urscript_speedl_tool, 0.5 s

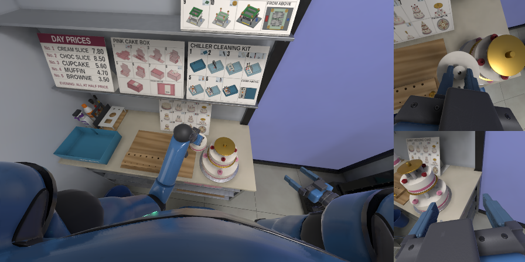R 483 649 197, -36 41 84, 92 -1 40, 94. L 6 615 382, 26 87 42, 84 1 -54, 26. Base. Camera 940, 0 82 58, 100 0 0

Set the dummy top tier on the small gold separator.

speedl(in_tool([0.000, 0.000, 0.000, 0.00, 0.00, 0.00]), a=5) # right
rq_move(0) # right
speedl(in_tool([0.135, 0.186, -0.032, -0.15, 0.00, 0.25]), a=5) # left
rq_move(255) # left
set_base([0.000, 0.000, 0.000])
